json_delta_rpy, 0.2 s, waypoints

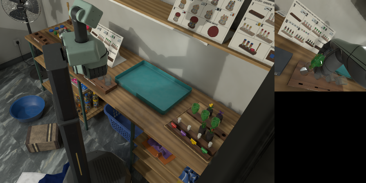R 131 727 213, 10 2 -100, 96 25 10, 51, tips 20 20 149, 31 90 150, 8 90 150, -13 51 67. Base. Camera -116 -1086 1400, 28 68 -68, 93 -36 3

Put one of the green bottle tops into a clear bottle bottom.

{"arm": {"position": {"x": 0.4, "y": 0.9, "z": -5.1}, "grip": 0.31, "thumb": {"thumb_x": 0.1, "thumb_y": 12.9, "thumb_z": -1.9}, "index": {"index_x": -1.1, "index_y": -6.2, "index_z": -1.5}, "middle": {"middle_x": 0.6, "middle_y": -6.7, "middle_z": -1.9}, "ring": {"ring_x": 0.1, "ring_y": -0.8, "ring_z": 0.5}}}
